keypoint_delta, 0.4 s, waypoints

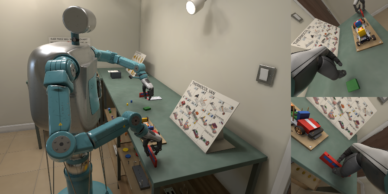R 53 564 764, 0 100 0, 96 0 28, 11, tips 15 28 125, 15 65 125, 6 43 74. L 34 488 1297, 0 100 0, -73 0 68, 8, tips 15 -30 124, 15 -63 126, 6 -44 74. Base. Camera 600, 1 35 94, 100 -4 0

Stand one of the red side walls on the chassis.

R500500500511500503489500497t500509500i501490501m500500499 L500500500503500497497500503t500500500i500500500m500500500 B500500500
